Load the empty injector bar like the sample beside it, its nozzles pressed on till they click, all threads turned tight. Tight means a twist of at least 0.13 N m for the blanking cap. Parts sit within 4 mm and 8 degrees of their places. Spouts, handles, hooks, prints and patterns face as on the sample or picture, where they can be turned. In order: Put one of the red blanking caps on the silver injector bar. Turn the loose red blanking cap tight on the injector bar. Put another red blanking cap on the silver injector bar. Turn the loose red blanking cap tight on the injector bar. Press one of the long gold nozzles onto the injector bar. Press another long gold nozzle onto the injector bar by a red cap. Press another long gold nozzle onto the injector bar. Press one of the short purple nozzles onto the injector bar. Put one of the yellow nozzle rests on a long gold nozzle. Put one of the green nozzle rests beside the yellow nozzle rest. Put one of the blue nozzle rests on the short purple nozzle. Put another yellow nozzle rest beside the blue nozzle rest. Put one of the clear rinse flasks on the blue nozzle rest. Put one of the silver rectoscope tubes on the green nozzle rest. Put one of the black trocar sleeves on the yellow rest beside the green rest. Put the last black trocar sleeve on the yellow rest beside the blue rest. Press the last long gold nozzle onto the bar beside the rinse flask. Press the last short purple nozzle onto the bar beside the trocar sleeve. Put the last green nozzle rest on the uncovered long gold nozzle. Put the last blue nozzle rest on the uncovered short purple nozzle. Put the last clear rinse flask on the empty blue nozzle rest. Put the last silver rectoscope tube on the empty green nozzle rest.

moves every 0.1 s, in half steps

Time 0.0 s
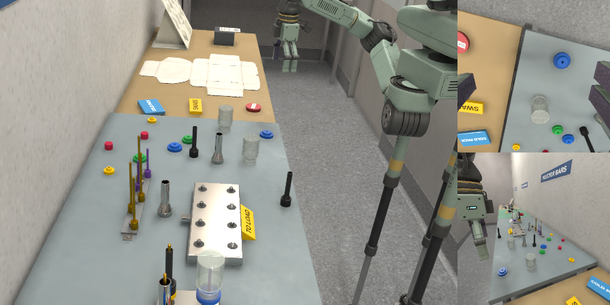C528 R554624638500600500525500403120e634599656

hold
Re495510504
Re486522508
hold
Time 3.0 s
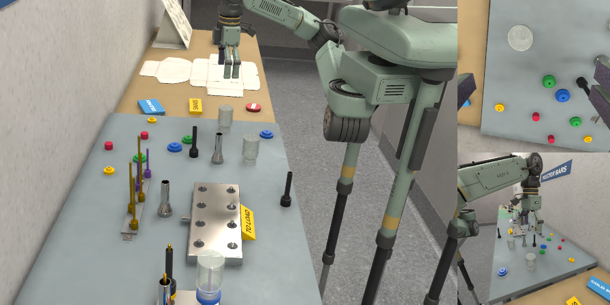C528 R507624612500600500524500403120e586599638

R505500396500502500500e462500496
R505500394500504500500e454498492
R506500391e449494488
R506500391497504500500e442496486
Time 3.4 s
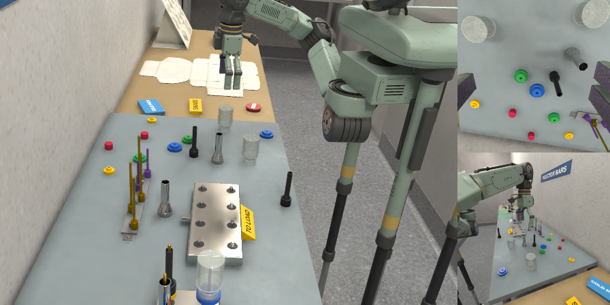C528 R508624589500600501522501402120e577597637

R506500391497504500500e432500483
R504500392497504500500e428498477
R504500392499504498500e422494469
R506500391500504500460e417496462
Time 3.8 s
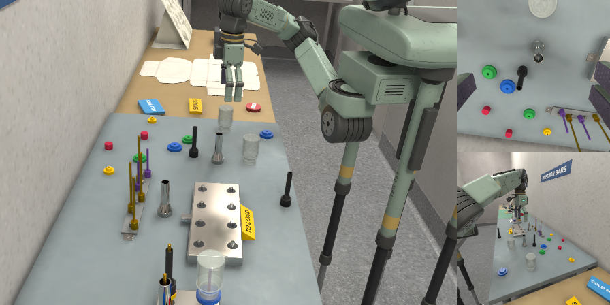C528 R509624566500600501519500402120e562596631

R506500391498504501460e426484455
R504500392497504500460e442468449
R505498394497504500460e444464442
R504498392498504501460e429482436
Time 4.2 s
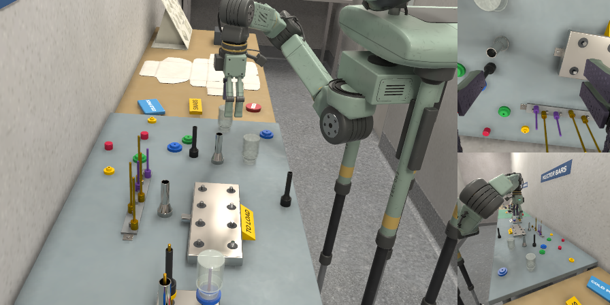C528 R510624543500600501516501401100e547590620

R504500392498506501460e426490431
R504502392497506500460e421500422
R504500392497504500460e419510416
R504500392500504500466e427508410
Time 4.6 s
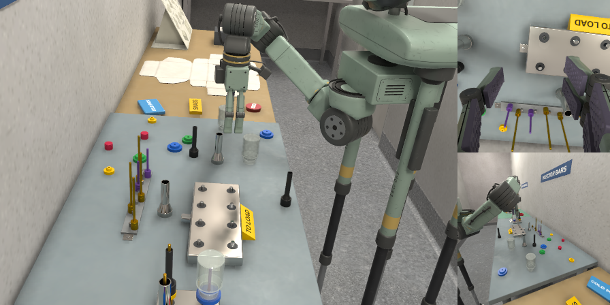C528 R511624520500600500512500401063e530590604

R504500392500504500500e445494406
R505500394498504501500e447504402
R504500392498506501500e454504402
R504500392e459508396
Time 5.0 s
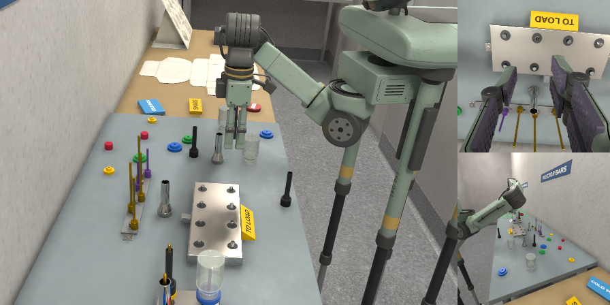C528 R512624497500600501508501400038e519590582

R506500391498504501500e467510392
R506500391498504501500
R504500392498504501500
R504500392498504501500
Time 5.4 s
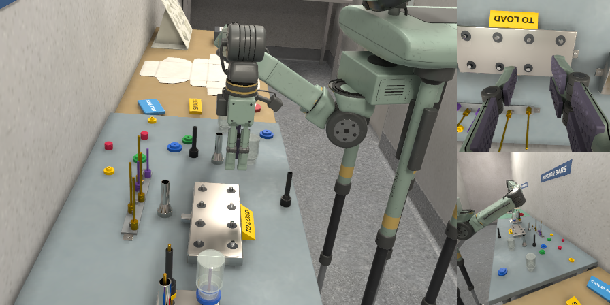C528 R513624473500600501505501400038e514590559

R504502392498504501500
R503502390498504501500e514496399
R504504392e521498402
R503506400497502502500
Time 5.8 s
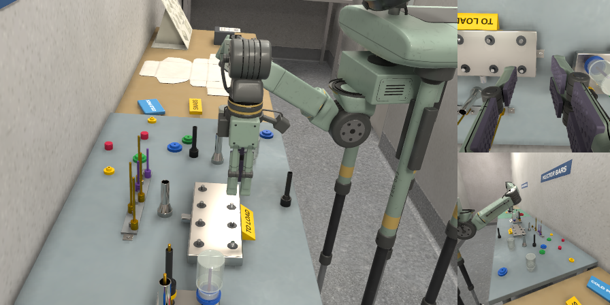C528 R515624450501600501503501400038e516590536

R501510412497502502500
R500512423498502501500
R499516446
R498518467
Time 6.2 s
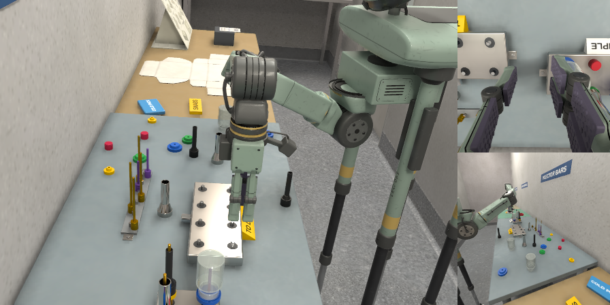C528 R516627434500600501501501400038e521593519

R496512485
hold
hold
R498500501
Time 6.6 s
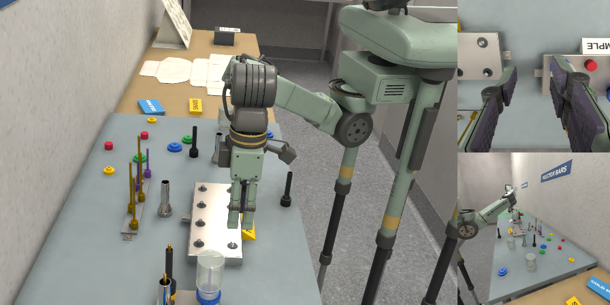C528 R515628432500600500501500400038e521594518

R498500504
R490500523e492492529
R479500548500496500500
R466500575500492500500
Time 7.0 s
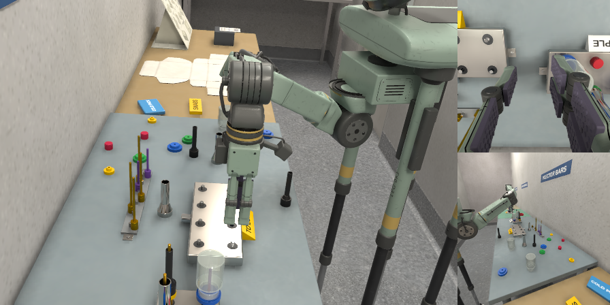C528 R513628437499600500502500400038e519593523

R462500589499490498500e468498591
R457500600499490498500e473498600
R456498605502488499500e477502600
R455500606502486499500e482506596
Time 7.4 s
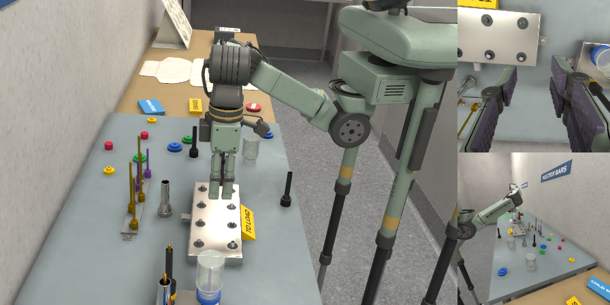C528 R504628458500600499510499401038e513593544

R455500606502486499500e488510597
R456500605502484499500e493512590
R455500604502484499500e498514587
R454500605502482499500e502516586
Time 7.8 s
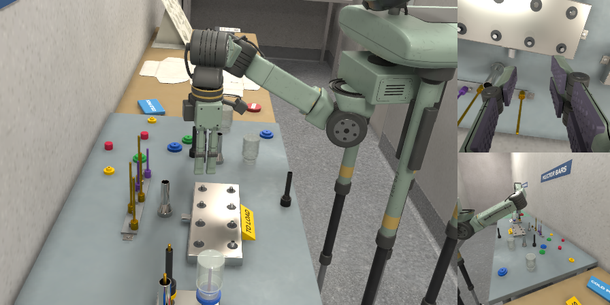C528 R496628477500600499520499402038e511596565

R455500606503482500500e506518585
R455500604501482502500e509518578
R455500604502482499500e513522578
R457500602502480499500e516520571
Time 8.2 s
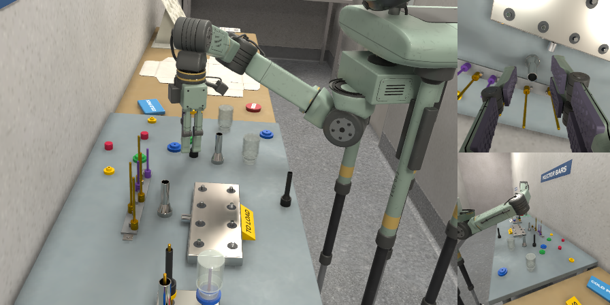C528 R485628503500600499535499406038e513600583

R457500602502480499500e527504570
R455500604501480502500e535492566
R455500606501480502500e531502562
R455500606500480500500e526508555
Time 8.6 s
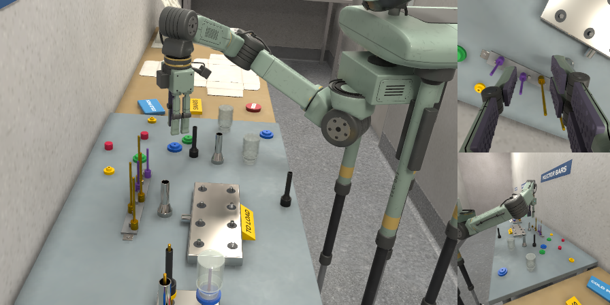C528 R476628525500600499549500413038e520601597

R455500604502480499500e534492549
R455500604503480500500e532492543
R455500606501480502500e526504538
R456500605500482500500e520514533
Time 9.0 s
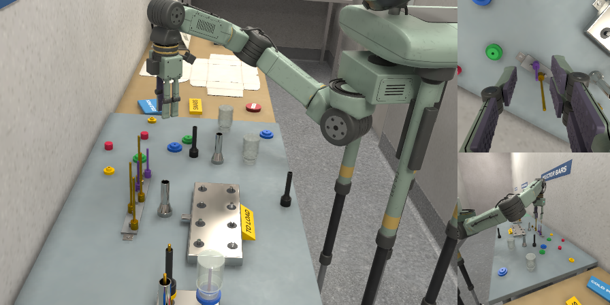C528 R467628548500600500561500421038e526601607

R455502606500482500500e519508528
R456504605501482502500e522492523
R455510604501482502500e519492518
R457520602501482502500e509508516
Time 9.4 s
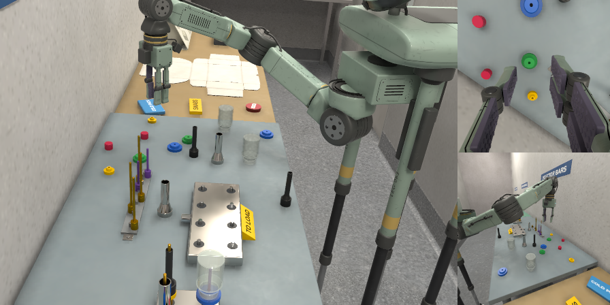C528 R457629570500600499571499429038e530601612

R456536598501484502500e502522516
R460556590501484502500e499534518
R468570577501486502500e500538520
R474588562501488502500e502546523
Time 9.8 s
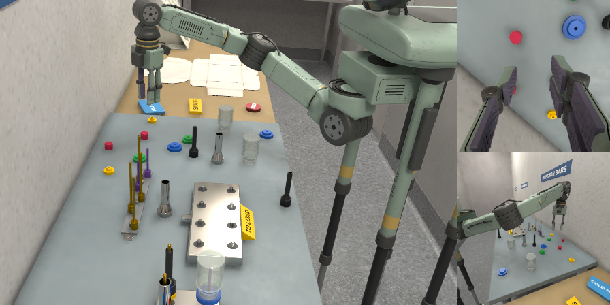C528 R449640590500600499579499438038e530608616

R480596543501488502500e501548522
R488594527501490502500e500548520
R492580513501492502500e502542516
R498564507e505532514
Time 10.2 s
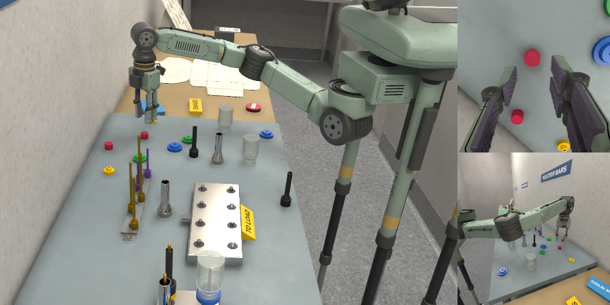C528 R446659597500600500583500444038e531618620

R500546503500498500500
R500524500500498500500
hold
hold
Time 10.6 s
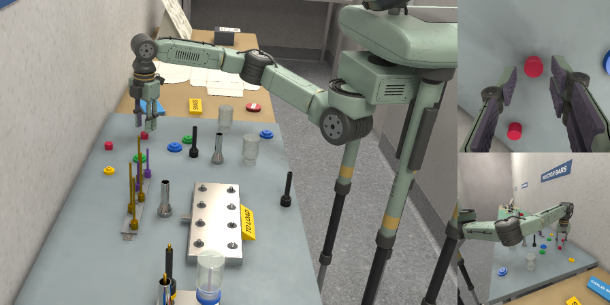C528 R446666597500600500584500445038e531621621

hold
hold
R499518498
R499534498
R497538500
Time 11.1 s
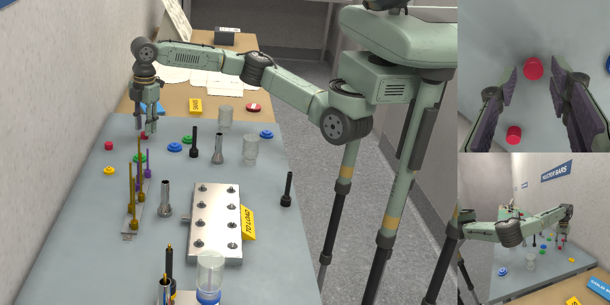C528 R446668597500600500584500445038e531623622

R498528501
R500514500
hold
hold
R500500500500500500461
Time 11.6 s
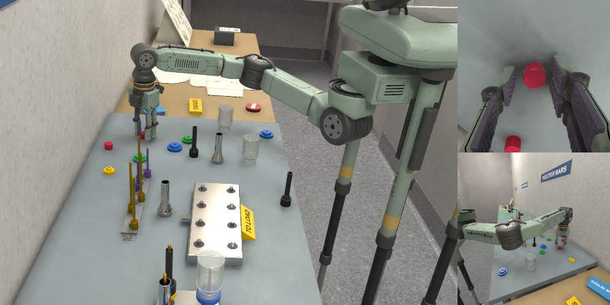C528 R446673597500600500584500445038e531625622

hold
hold
hold
hold
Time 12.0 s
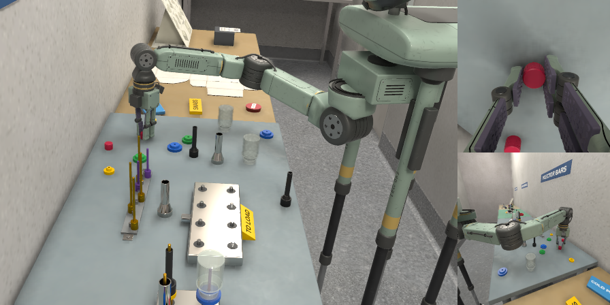C528 R445673597500600500584500445023e531625622

hold
hold
hold
hold
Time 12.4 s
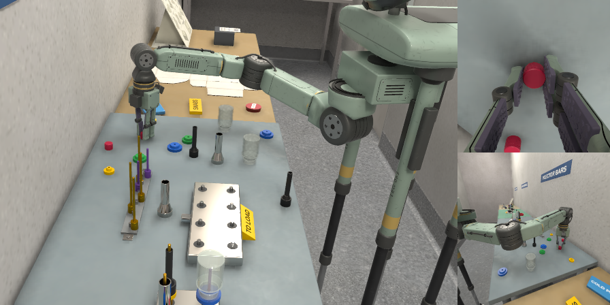C528 R445673597500600500584500445022e531625622

hold
R502476496500492500500
R509452488500482500500e503472498
R525440464500464500500e507464500
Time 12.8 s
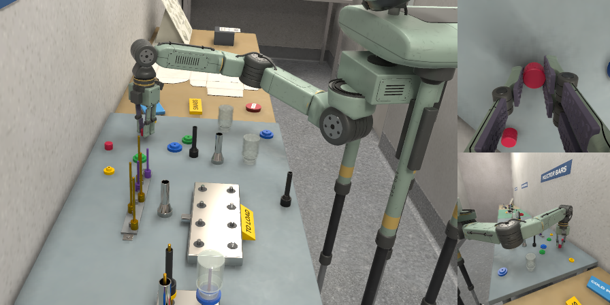C528 R446668596500600500587500451022e532623622

R543442440502448499500
R555456424502432499500e515472506
R561472414499420498500e518466507
R564484412499414498500e514476505
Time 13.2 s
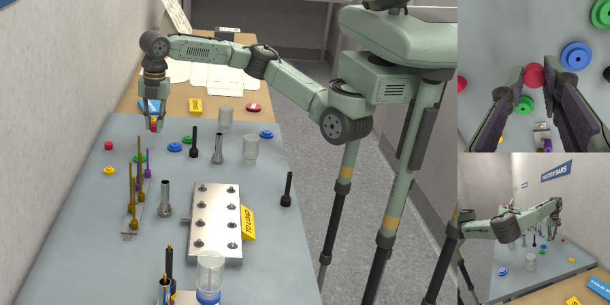C528 R455659583499600501599501489022e535616623

R562492413499412498500e504496502
R559498416499410498500e498496497
R559500416499406498500e501480494
R557500420499408498500e496484491
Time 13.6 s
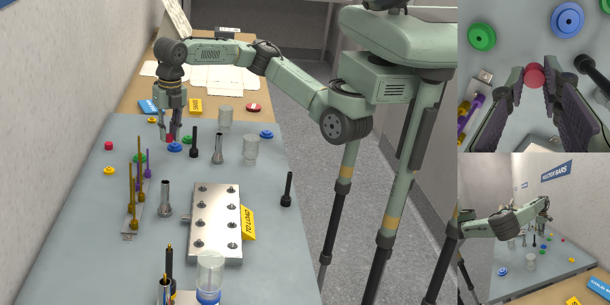C528 R470657562499600501581500559022e535613623

R555500424499410498500e484508489
R555502424499408498500e475518484
R552500423499408498500e473516480
R554500425499408498500e479490476
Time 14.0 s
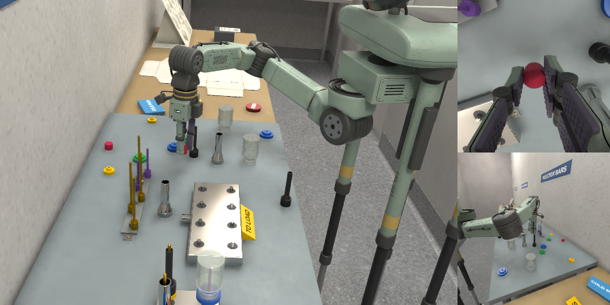C528 R481657546500600500527500596022e531615619

R557500422500408500500e480478470
R557500420500408500500e472490466
R559500418499408498500e462508459
R559502416499410498500e457512452
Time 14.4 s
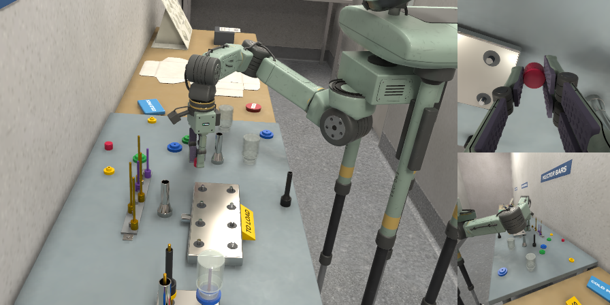C528 R492657531499600500467499595022e525613612

R562502413500412500500e452514443
R564502409500416500500e450514433
R563504410499422498500e453512428
R554506422499438498500e461508432
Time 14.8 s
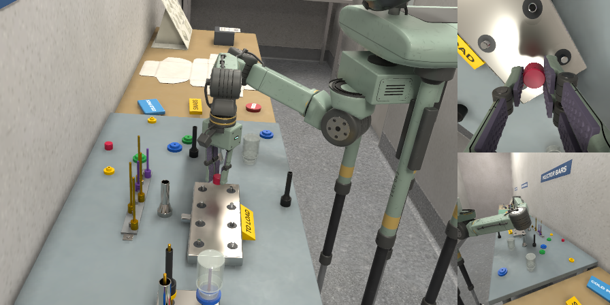C528 R506658512499600501417499556022e515615598

R548510434499454498500e470506440
R535516454499470498500
R522518469500480500500
R509510486
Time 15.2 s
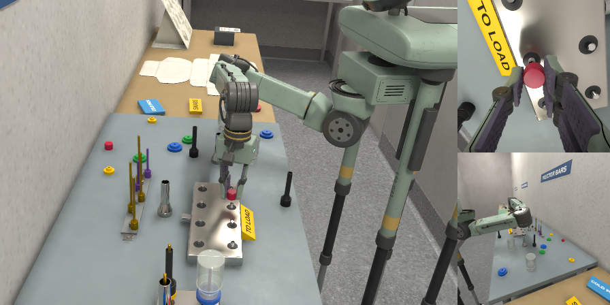C528 R515661500500600500404500527022e510616588

R502504496
R500500500497500500500
hold
R500500500500496500500
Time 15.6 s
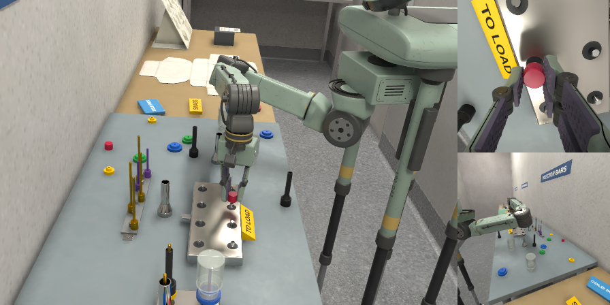C528 R515661498500600499403500525022e509617588

R498504501500478500500
R497506500500460500500e496514498
R499508498500470500500
R500508500
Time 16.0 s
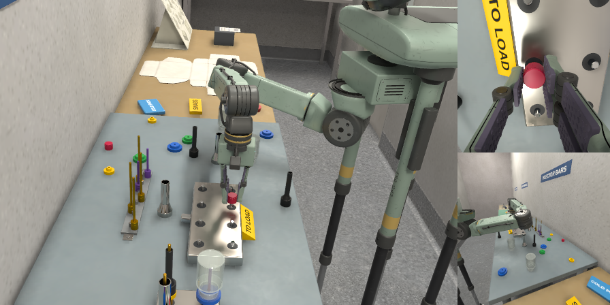C528 R515662498500600499400500506022e509619587

R500514500500498500500
R500520500
R502516499
hold
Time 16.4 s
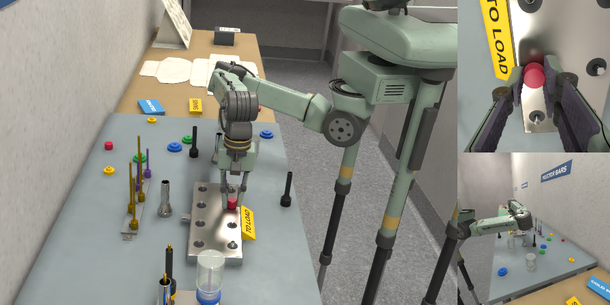C528 R515666498500600500400500505022e509621587

hold
R500502500500544500500e504484502
R500502500500588500500
R500502500500606500500e510464507
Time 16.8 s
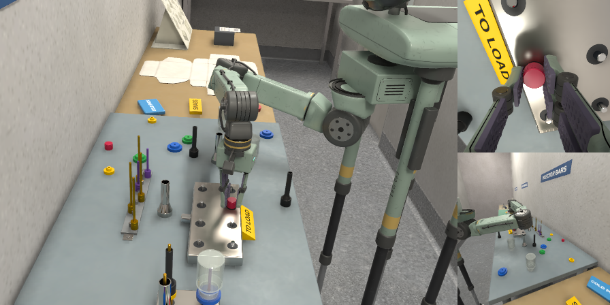C528 R515666498500600500403500526022e509619588

R500502500500608500500
R500502500500608500500e512460503
R500502500500608500500
R500502500500608500500e514458499
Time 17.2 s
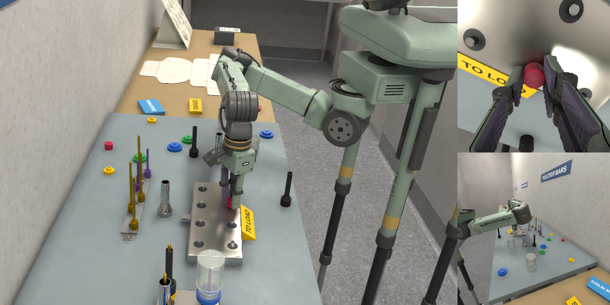C528 R515666498500600499459501591022e512611589

R500502500500610500500
R498502501500610500500e504488499
R498502501500610500500
R498502501500610500500e499502498
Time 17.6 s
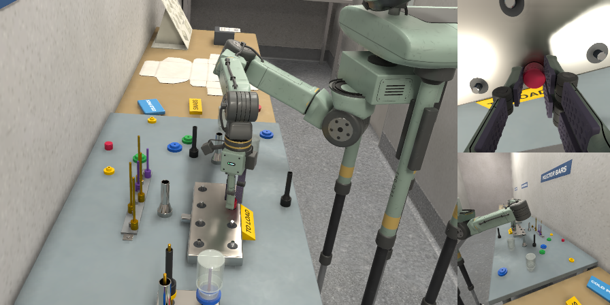C528 R515666498499600500538501593022e513606589

R500502500500606500500e499502498
R500502500500608500500
R498502501500606500500e499504498
R498502501500608500500
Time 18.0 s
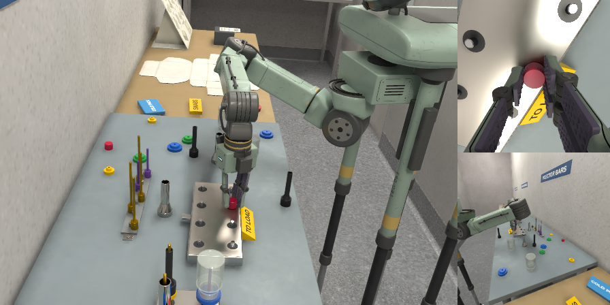C528 R515666498499600500588501547022e513605589

R498502501500610500500e497506500
R500502500500610500500
R500502500500608500500e498504501
R500502500500608500500e498506501
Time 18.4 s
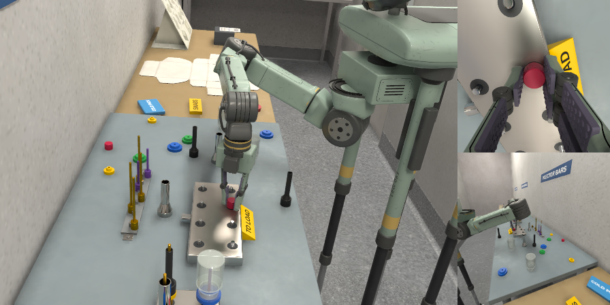C528 R515666498500600501592501460022e513605588

R500502500500608500500
R500502500500610500500e498504504
R500502500500610500500e497508502
R500502500500610500500e495514504
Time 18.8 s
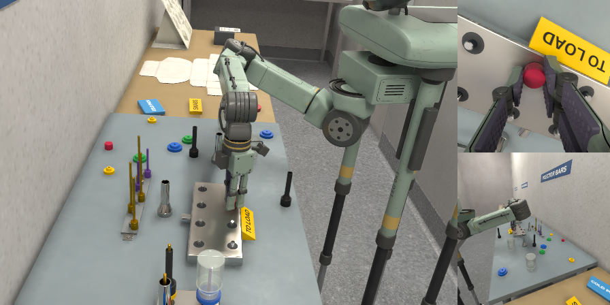C528 R515666498500600501536500407022e513606588

R500502500500608500500
R500502500500606500500e498506504
R500502500500608500500
R500502500500608500500e504490502
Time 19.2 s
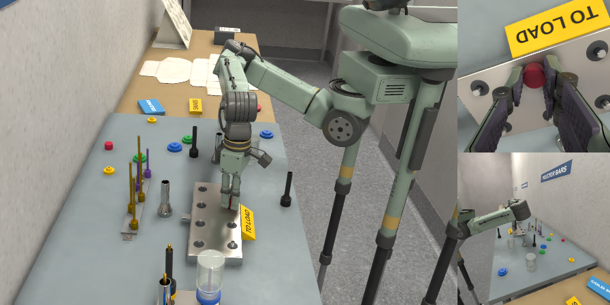C528 R515666498501600500459501409022e513606589

R500502500500610500500e501500502
R500502500500610500500
R500502500500602500500
R500502500500564500500
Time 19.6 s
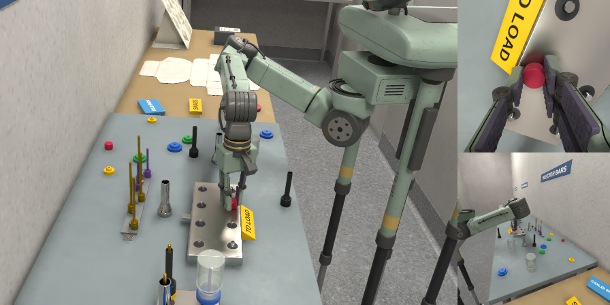C528 R515666498501600500406500465022e515603589

R500502500500524500500
hold
hold
R500500500500498500511
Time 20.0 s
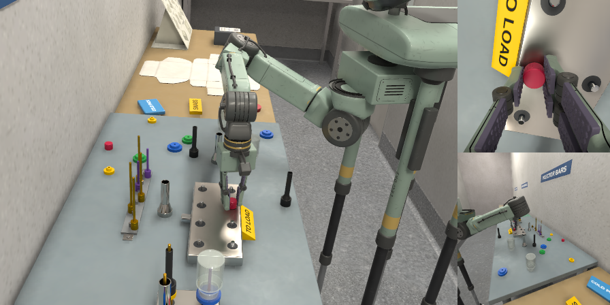C528 R515666498501600500403500475022e515602589

hold
R500500500
hold
R500500500500492500500
